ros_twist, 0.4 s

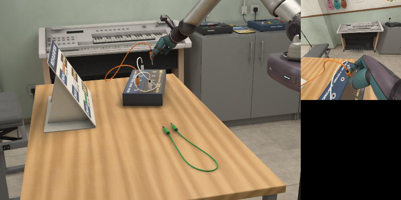R 476 -564 165, 65 -10 -75, -15 -99 0, 1, tips 15 36 123, 16 59 125, 7 45 62, -10 43 56, -22 42 50. Base. Camera 872 1288 615, -19 -92 -34, -98 21 -3

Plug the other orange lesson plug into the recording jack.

twist: {linear: {x: -0.009, y: -0.007, z: -0.076}, angular: {x: 0.04, y: -0.04, z: -0.05}}
gripper: {position: 0.000}
thumb: {thumb_x: 0.000, thumb_y: 0.000, thumb_z: 0.000}
index: {index_x: 0.000, index_y: 0.000, index_z: 0.000}
middle: {middle_x: 0.000, middle_y: 0.000, middle_z: 0.000}
ring: {ring_x: 0.000, ring_y: 0.000, ring_z: 0.000}
little: {little_x: 0.000, little_y: 0.000, little_z: 0.000}
cmd_vel: {linear: {x: 0.000, y: 0.000}, angular: {z: 0.000}}
